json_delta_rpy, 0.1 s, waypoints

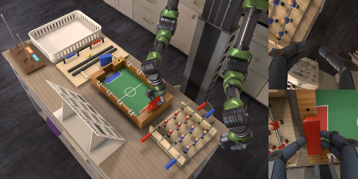R 553 88 995, 1 -3 -100, 0 -100 3, 28, tips 0 -23 145, 12 22 146, -12 22 146. L 537 524 1071, -1 -10 -99, -41 91 -9, 23, tips 0 21 145, 12 -20 147, -12 -20 147. Base. Camera 1171 553 2056, -43 -45 -78, -73 68 1

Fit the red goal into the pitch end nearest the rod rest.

{"right": {"position": {"x": 0.3, "y": 0.9, "z": -10.6}, "rotation": {"roll": -0.2, "pitch": 0.4, "yaw": 0.5}, "grip": 0.11, "thumb": {"thumb_x": 0.0, "thumb_y": 8.4, "thumb_z": -2.6}, "index": {"index_x": 0.0, "index_y": -6.1, "index_z": -1.8}, "middle": {"middle_x": 0.0, "middle_y": -6.9, "middle_z": -1.9}}, "left": {"position": {"x": 0.0, "y": 0.2, "z": -0.1}, "rotation": {"roll": 0.0, "pitch": 0.0, "yaw": 0.6}, "thumb": {"thumb_x": 0.0, "thumb_y": -0.2, "thumb_z": 0.6}, "index": {"index_x": 0.0, "index_y": -0.3, "index_z": 0.1}, "middle": {"middle_x": 0.0, "middle_y": -0.3, "middle_z": 0.1}}, "base": {"forward": 0.1, "left": 0.1, "turn_left": 0.0}}
